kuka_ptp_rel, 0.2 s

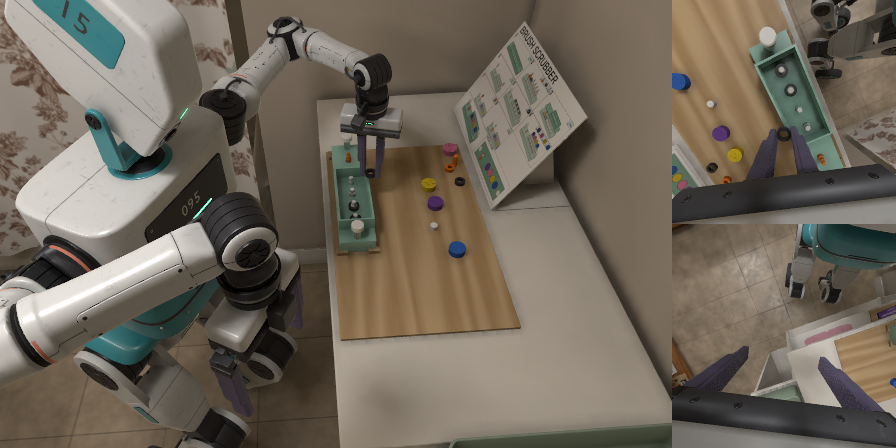R joints 142 37 -113 98 -49 97 -126, 400 -184 284, 0 0 -100, 0 100 0, 128. L joints 75 97 -63 126 -82 99 -48, 302 422 99, 0 1 -100, -98 -20 -1, 25. Torso joints 273. Base. Camera 641 -458 926, -30 61 -73, 91 42 -2

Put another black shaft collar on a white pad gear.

R: PTP_REL {A1 -0.06, A2 0.04, A3 -0.04, A4 0.08, A5 -0.05, A6 -0.09, A7 0.00}
L: PTP_REL {A1 1.83, A2 0.61, A3 -0.89, A4 6.99, A5 1.13, A6 -0.47, A7 11.91}
L: GRIP(0.4)
